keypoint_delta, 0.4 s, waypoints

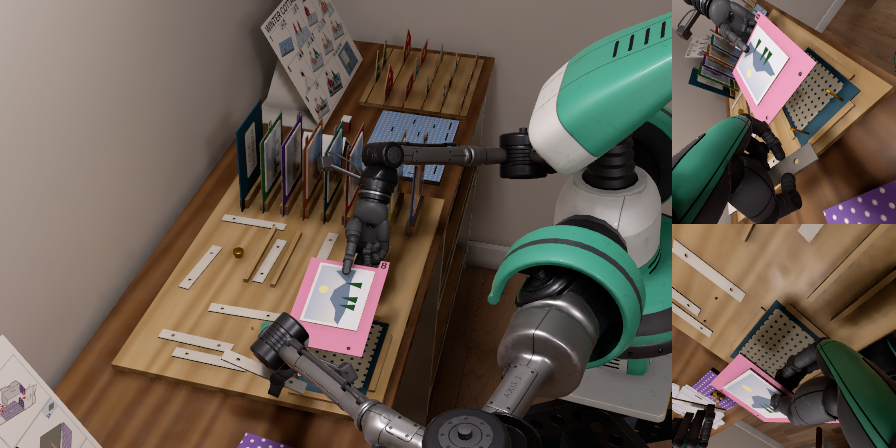R 24 974 1169, -26 18 -95, 1 98 18, 0, tips 16 39 125, 24 55 125, 7 54 125, -10 43 56, -22 42 51. L -86 1014 950, -28 96 8, -27 -1 -96, 9, tips 19 -30 107, 18 -62 108, 6 -45 63, -10 -43 55, -22 -42 51. Base. Camera 1923, 0 60 80, 100 0 0

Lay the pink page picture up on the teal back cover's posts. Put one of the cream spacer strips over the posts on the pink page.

R501530492494501501495492499t501514495i499494498m499494497r500499500l500500500 L500500500502500508498500492t500495497i501508496m500500500r500500500l501500501 B500500500
